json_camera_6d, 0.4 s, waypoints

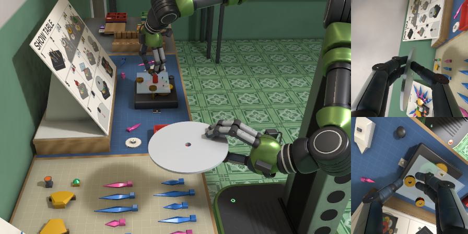R -82 -168 1226, -2 84 55, 67 41 -62, 24, tips 0 -22 145, 12 20 147, -12 19 147. L 80 39 751, -91 -36 20, -18 78 60, 0, tips 0 9 144, 12 -7 146, -12 -7 146. Base. Camera 625, 2 -83 -56
{"right": {"position": [-0.082, -0.168, 1.226], "rotation": [0.743, -0.356, 0.567, 0.670, 0.415, -0.616], "gripper": 0.024, "thumb": [0.000, -0.022, 0.145], "index": [0.012, 0.020, 0.147], "middle": [-0.012, 0.019, 0.147]}, "left": {"position": [0.080, 0.039, 0.751], "rotation": [0.375, -0.511, 0.773, -0.179, 0.779, 0.601], "gripper": 0.000, "thumb": [0.000, 0.009, 0.144], "index": [0.012, -0.007, 0.146], "middle": [-0.012, -0.007, 0.146]}, "base": [0.000, 0.000, 0.000]}

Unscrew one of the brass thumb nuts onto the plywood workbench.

{"right": {"position": [-0.082, -0.168, 1.226], "rotation": [0.948, 0.193, -0.251, -0.316, 0.523, -0.792], "gripper": 0.027, "thumb": [0.000, -0.022, 0.145], "index": [0.012, 0.022, 0.147], "middle": [-0.012, 0.022, 0.147]}, "left": {"position": [0.080, 0.038, 0.751], "rotation": [0.375, -0.509, 0.774, -0.181, 0.779, 0.600], "gripper": 0.000, "thumb": [0.000, -0.016, 0.131], "index": [0.012, 0.019, 0.129], "middle": [-0.012, 0.017, 0.132]}, "base": [0.000, 0.000, 0.000]}
